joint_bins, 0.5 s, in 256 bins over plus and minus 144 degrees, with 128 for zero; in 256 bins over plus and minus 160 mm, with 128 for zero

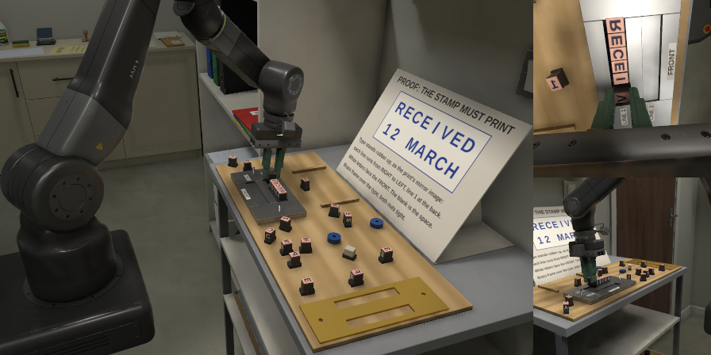R joints -26 44 85 4 56 119, 521 168 55, -12 1 -99, -99 10 12, 17. Torso joints 485. Base. Camera 108 -727 554, 36 81 -46, 91 -41 0

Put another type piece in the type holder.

128 128 129 127 125 129 29 128 128 128 128
